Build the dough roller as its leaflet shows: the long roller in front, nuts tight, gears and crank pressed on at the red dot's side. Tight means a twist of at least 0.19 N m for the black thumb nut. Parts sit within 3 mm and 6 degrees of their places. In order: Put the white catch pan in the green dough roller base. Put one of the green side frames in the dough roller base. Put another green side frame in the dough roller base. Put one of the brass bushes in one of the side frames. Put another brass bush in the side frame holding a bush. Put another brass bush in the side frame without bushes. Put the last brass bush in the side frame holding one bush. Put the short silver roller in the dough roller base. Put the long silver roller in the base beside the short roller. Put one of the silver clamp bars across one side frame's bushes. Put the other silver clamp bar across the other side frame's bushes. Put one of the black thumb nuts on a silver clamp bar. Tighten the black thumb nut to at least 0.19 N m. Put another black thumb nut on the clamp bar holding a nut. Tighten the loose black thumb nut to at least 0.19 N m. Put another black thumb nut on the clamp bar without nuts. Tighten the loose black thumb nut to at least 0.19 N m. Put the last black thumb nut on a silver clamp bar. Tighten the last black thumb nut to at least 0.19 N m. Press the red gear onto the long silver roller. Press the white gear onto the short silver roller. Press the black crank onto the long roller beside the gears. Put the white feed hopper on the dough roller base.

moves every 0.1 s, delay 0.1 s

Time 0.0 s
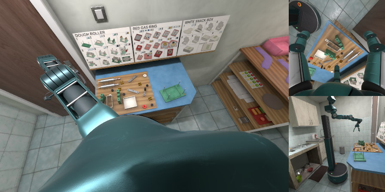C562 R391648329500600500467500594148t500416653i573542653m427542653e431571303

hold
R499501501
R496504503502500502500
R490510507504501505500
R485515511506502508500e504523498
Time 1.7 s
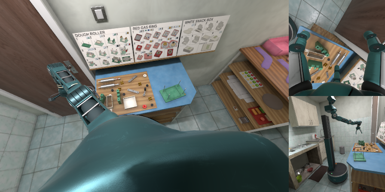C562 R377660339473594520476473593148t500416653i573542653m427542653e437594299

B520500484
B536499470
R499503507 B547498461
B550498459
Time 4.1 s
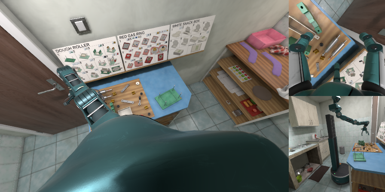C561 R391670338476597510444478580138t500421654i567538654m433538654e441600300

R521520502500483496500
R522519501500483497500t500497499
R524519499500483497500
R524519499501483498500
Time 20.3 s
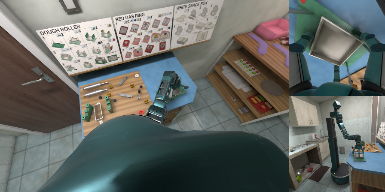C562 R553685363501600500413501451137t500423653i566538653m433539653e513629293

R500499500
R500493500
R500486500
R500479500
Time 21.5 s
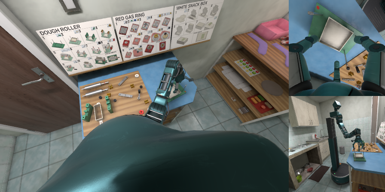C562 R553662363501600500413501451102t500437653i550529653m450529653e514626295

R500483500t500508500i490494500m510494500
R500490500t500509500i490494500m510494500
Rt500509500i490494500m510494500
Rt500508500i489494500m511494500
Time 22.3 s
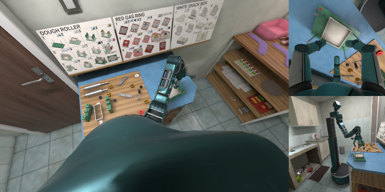C562 R553656363501600500413501451056t500460653i530517653m470517653e515624297

Rt500502500i499500500m501499500 B500500515
Rt500504499i497498499m503498499 B500500523
Rt500512497i489494496m511494496 B500500530
Rt500503500i501501500m499501500 B500500537
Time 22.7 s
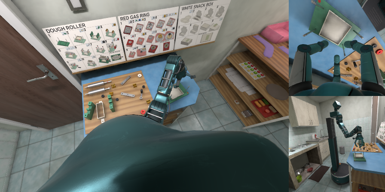C562 R553656363501600500413501451046t500467652i526515652m474515652e515624297

R499500501 B500500543
B501500550
B501500555
R499500500 B501500561
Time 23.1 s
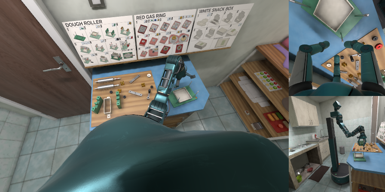C562 R553656363501600500413501451047t500468652i527516652m473516652e516624297

B500500566
R499499499500499500500 B500500571
B500500575
B501500579
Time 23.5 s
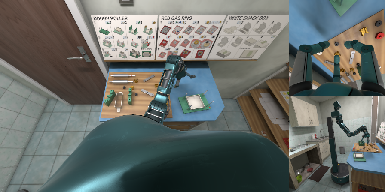C562 R553656363501600500413501450048t500468653i528516652m472516652e516624297

B501500582
B501500585
R499500501 B501500587
B501500589
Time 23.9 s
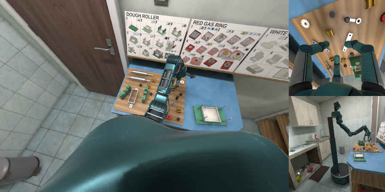C562 R553656363501600500413501450048t500468653i528516652m472516652e517624297

B501500590
B500500590
B500500589
B501500589
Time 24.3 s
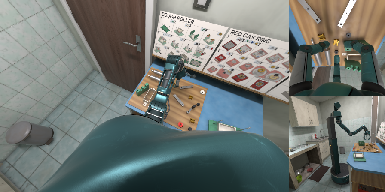C562 R553656363501600500413501450048t500468653i528516652m472516652e517624297

B501499587
B501499585
B501499582
B501499579
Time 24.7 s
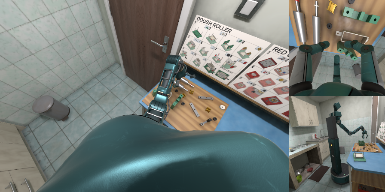C562 R553656363501600500413501450048t500468653i528516652m472516652e517624297

B500499576
R501500499 B500499571
B501499565
B501499560
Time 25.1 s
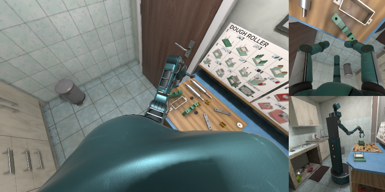C562 R553656363501600500413501450048t500468653i528516652m472516652e516624297

B501499555
B501499549
B501499542
B501499536
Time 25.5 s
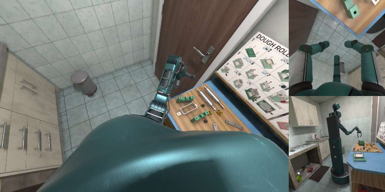C562 R553656363501600500413501450048t500468653i528516652m472516652e516624297

R501500500 B501499529
B500499522
R501500500 B500499515
R501500499500501500500
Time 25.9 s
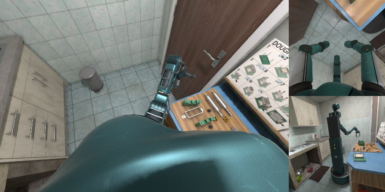C562 R553656363501600500413501450048t500468653i528516652m472516652e515624297

hold
hold
hold
hold
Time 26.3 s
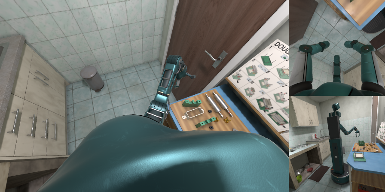C562 R553656363501600500413501451048t500468653i528516652m472516652e515624298

R504501497500504500500 B500500500
R509501494500508500500
R514502490500512500500
R517503488500514500500
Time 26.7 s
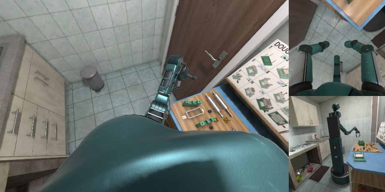C562 R556656361501600500410501457048t500468653i528516652m472516652e515624297

R519504487500516500500
R519503487500516500500
R519502488500516500500
R519503488500517500500
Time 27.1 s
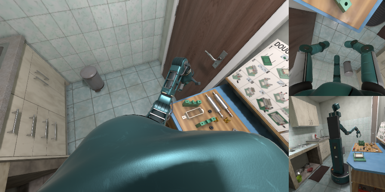C562 R563658356501600500402501478048t500468653i528516652m472516652e518624297

R518503487500517500500
R518504487500516500500
R519503487500516500500
R519503487500516500500
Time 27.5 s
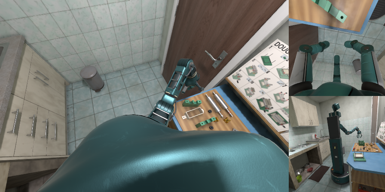C562 R571659351501600500400501502048t500468653i528516652m472516652e522623296

R519503487500516500500
R519503487500516500500
R518503487500516500500
R518503487500516500500
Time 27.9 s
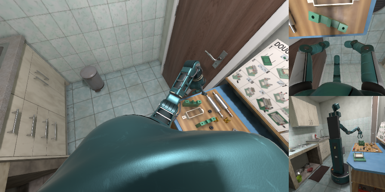C562 R579660345500600500403500525048t500468653i528516652m472516652e526621296

R519503487499516500500
R519503488499516500500
R515503490500514500500
R511502492500510500500
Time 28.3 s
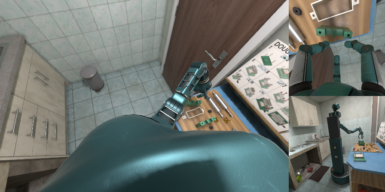C562 R586662340500600500411500546048t500468653i528516652m472516652e531617297

R506501495500505500500
hold
hold
hold
hold
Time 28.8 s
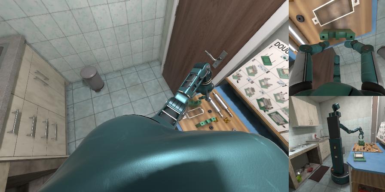C562 R589662338500600500415500552048t500468653i528516652m472516652e534616296

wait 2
R500502496
R499506491
R499512484
R498518481
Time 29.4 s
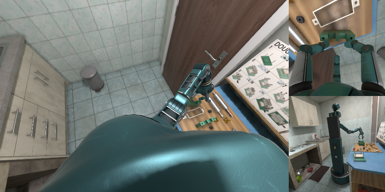C562 R588663337500600500415500552048t500468653i528516652m472516652e533617295

R499524485
R499527493
R500525499
R500520501
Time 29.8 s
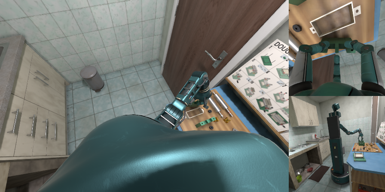C562 R588672331500600500415500552048t500468653i528516652m472516652e531623290

R500515501500501499500
R500510500
R499506499
hold
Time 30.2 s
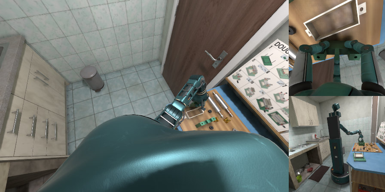C562 R588679331500600500415500553048t500468653i528516652m472516652e531623290

R500500500
Rt500503500i498499500m502499500
Rt500509500i493496500m507496500
Rt500512500i490494500m510494500
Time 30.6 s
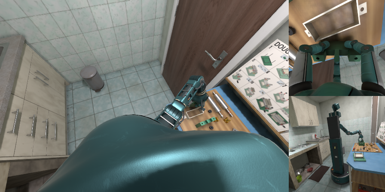C562 R588680331501600500415501553047t500469653i528516652m472516652e531623290

Rt500511500i490494500m510494500
Rt500501499i499500499m501500499
Rt500502498i498499498m504498497
Rt500505496i494497496m509495495
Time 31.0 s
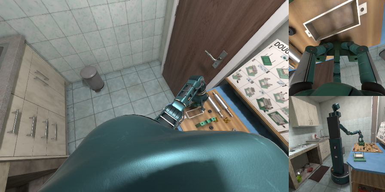C562 R588680331501600500415501553030t500478653i520511653m479512653e531623290

hold
Rt500507498i493496498m510494496
hold
Rt500505499i495498499
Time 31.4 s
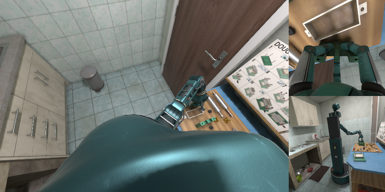C562 R588680331500600500415501553027t500480651i518510651m479512652e530623290

Ri495498498m511493495
Ri495498498
hold
Ri495499498m511493495
Ri495499498m511493495
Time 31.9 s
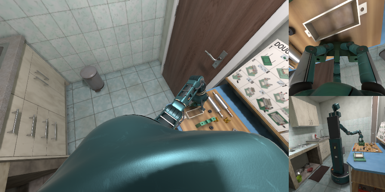C562 R588680331500600500415501553026t500480652i518510651m479512652e531623290

Ri495499498m511493495
R500499500i495499498m511493495
R500494500i495499498m511493495
R499488500i495500498m511493495
R500479500i494499498m512492495
R500473500i494500498
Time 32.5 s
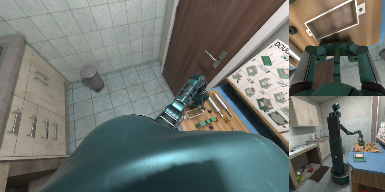C562 R588677331500600500415501553026t500480652i518510651m479512652e530623290

R500469500t499506498i492499497m513491494
R500471500t499507497i491498496m515490492
R500473500t499507497i490498496m515490492
R500474500t499507497i491499496m515490492
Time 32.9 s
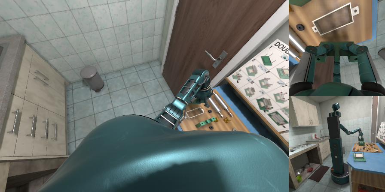C562 R588666331501600500415501553025t500481652i517510651m479512652e531622291

R500474500t499506497i491499497m514491493
R500475500t499506497i492499497m514491493
R500478499t499506497i492500497m514490493
R499482499t499506497i492500497m514490492
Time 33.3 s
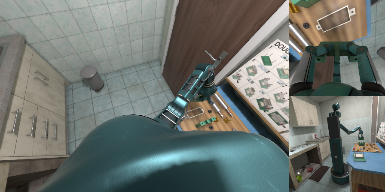C562 R588656331501600500415501553025t500481651i517510651m479512652e533620292

R499489500t499506497i492500497m514490492
Rt499506497i492500497m514490492
Rt499505497i492501497m514490492
Rt499505498i492501498m514490493
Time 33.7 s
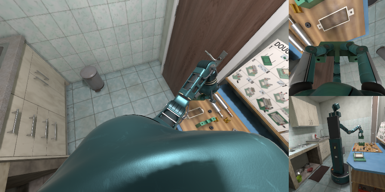C562 R588652331500600500415501553025t500482651i517510651m479512652e533619293

Rt499505498i492501498m514490493
Rt499505498i493501497m514490492 B495500500
Rt499505498i492501497m515490492 B487500501
R500498498t499505498i492502497m515490492 B477500501
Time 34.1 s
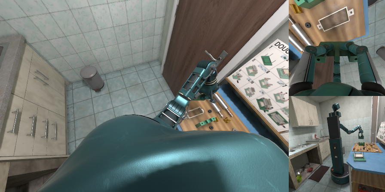C562 R588652331501600499415501553025t500481651i517510651m479512652e533619293

Rt499505498i493502498m514490492 B467500500
Rt499505498i493502498m514490492 B458500499
Rt499505498i492502498m514490492 B450500500
Rt499505498i492502498m514490492 B443500501
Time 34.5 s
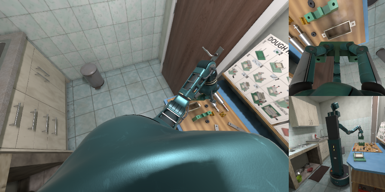C562 R588652331501600499415501553025t500481651i517510651m479512652e533619295

Rt499505498i492502498m514490492 B437500502
Rt499505498i492503498m514489492 B433500503
Rt499505498i492503498m514489492 B430500503
Rt499505498i492503498m514489492 B428500503
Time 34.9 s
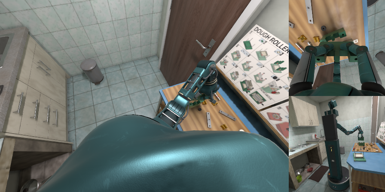C562 R588652331501600500415501553025t500481651i517510651m479512652e532619296

Rt499505498i492503498m514489492 B427500503
Rt499505498i492503498m514489492 B427500504
Rt499505498i492503498m514489492 B430500504
Rt499505498i492503498m514489492 B434500503
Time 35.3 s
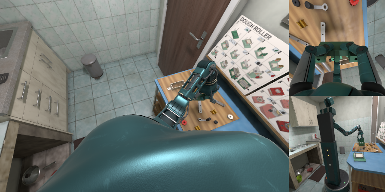C562 R588652331500600500415501553025t500481651i517510651m479512652e532619297

Rt499505498i492503498m514489492 B439500503
Rt499505498i492503498m514489492 B444500503
Rt499505498i492503498m515489492 B452500502
Rt499505498i492503498m514489492 B460500502
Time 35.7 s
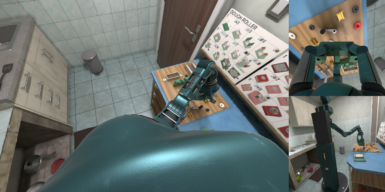C561 R588652331500600500415500553025t500481651i517510651m479512652e532619296

Rt499505498i492503498m514489492 B469500501
Rt499505498i492503498m514489492 B478500501
Rt499505498i492503498m515489492 B488500500
Rt499505498i492503498m515489492
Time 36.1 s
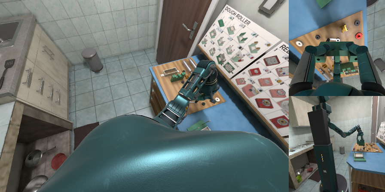C561 R588652332500600500415500553025t500481651i517510651m479512652e533619295

Rt499505498i492503498m514489492
Rt499505498i492503498m514489492
Rt499505498i492503498m514489492
Rt499505498i492503498m514489492
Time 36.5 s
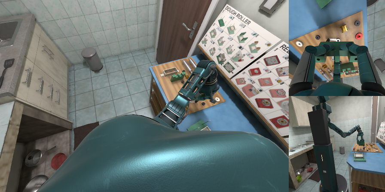C562 R588652331501600500415501553025t500481651i517510651m479512652e533619293

Rt499505498i492503498m514489492
Rt499505498i492503498m514489492
Rt499505498i492503498m514489492
Rt499505498i492503498m514489492
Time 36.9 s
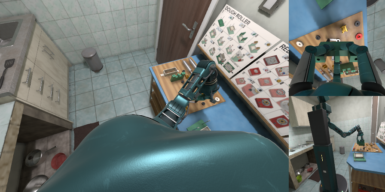C562 R588652331500600500415501553025t500481651i517510651m479512652e533619293

Rt499505498i492503498m514489492
R500498498t499505498i492503498m514489492
R500497493500498500500t499505498i492503498m514489492
R501497487500496500500t499505498i492503498m514489492
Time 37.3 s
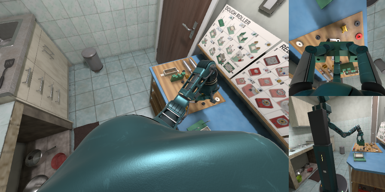C562 R588652331500600500415501553025t500481651i517510651m479512652e533619293

R502496480500493500500t499505498i492503498m514489492
R503495476500491500500t499505498i492503498m514489492
R503494473500491500500t499505498i492503498m514489492
R503494473500491500500t499505498i492503498m515489492
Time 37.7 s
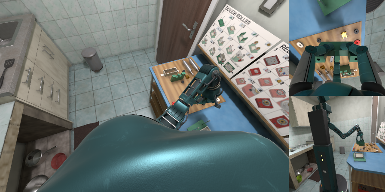C562 R589651323500600500410501543025t500481651i517510651m479512652e533623288

R503494472500490500500t499505498i492503498m514489492
R503494473500490500500t499505498i492503498m514489492
R503494473500491500500t499505498i492503498m514489492
R503494473500491500500t499505498i492503498m514489492
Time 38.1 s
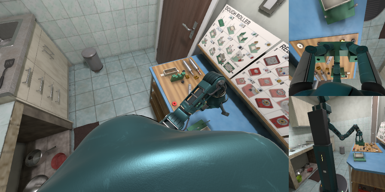C562 R590648310501600500404501529025t500481651i517510651m479512652e532628279

R503494473500491501500t499505498i492503498m514489492
R503494473500490501500t499505498i492503498m515488492
R503494472500490500500t499505498i492503498m515488492
R503495471500490500500t499505498i492503498m514489492
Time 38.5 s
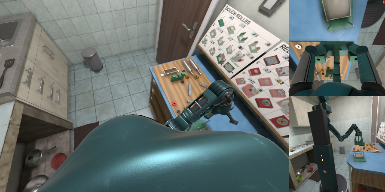C562 R591647300500600500402500517025t500481651i517510651m479512652e532630274

R503500471500490500500t499505498i492503498m514489492
R503506474500491500500t499505498i492503498m514489492
R502510483500494500500t499505498i492503498m514488492
R501511492t499505498i492503498m515488492
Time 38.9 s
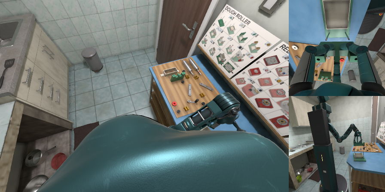C562 R593648289500600500400500504025t500481651i517510651m479512652e532633267

R499508498t499505498i492503498m514489492
Rt499505498i492503498m514489492
Rt499505498i492503498m514489492
Rt499505498i492503498m514489492
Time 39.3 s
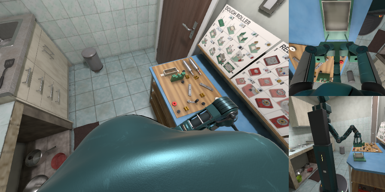C562 R593651288500600500400500503025t500481651i517510651m479512652e530635265

Rt499505498i492503498m514489492
Rt499505498i492503498m514489492
Rt499505498i492503498m514488492
Rt499505498i492503498m514488492
R500499500t499505498i492503498m514489492
Rt499505498i492503498m514489492
Rt499505498i492503498m514489492
R501500500501500501500t499505498i492503498m514488492
R501502500501500502500t499505498i492503498m514488492
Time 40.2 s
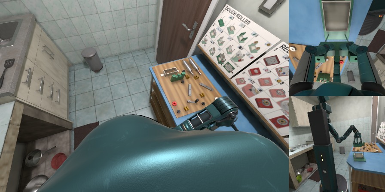C562 R593651288500600500400500503025t500481651i517510651m479512652e530635265

R501503500t499505498i492503498m514489492
R500502500t499505498i492503498m514489492
R500502499t499505498i492503498m514489492
R500502499t499505498i492503498m514488492
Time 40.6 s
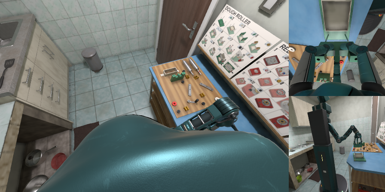C562 R593652288498600500400498503025t500481651i517510651m479512652e530635265

R500503500t499505498i492503498m514488492
R499503500t499505498i492503498m514489492
R499501500t499505498i492503498m514489492
Rt499505498i492503498m514489492
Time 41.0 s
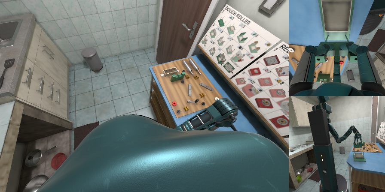C562 R593654288498600501400498503025t500481651i517510651m479512652e529635264

Rt499505498i492503498m514488492
Rt499505498i492503498m514488492
R500500500t499505498i492503498m514489492
R500505500t499505498i492503498m514489492
R499512500t499505498i492503498m514488492
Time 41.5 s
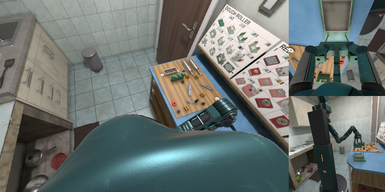C562 R593654288498600501400498503025t500481651i517510651m479512652e529635264

R499522500t499505498i492503498m514488492
R499531500t499505498i492503498m514488492
R500536499t499505498i492503498m514489492
R500536499t499505498i492503498m514489492
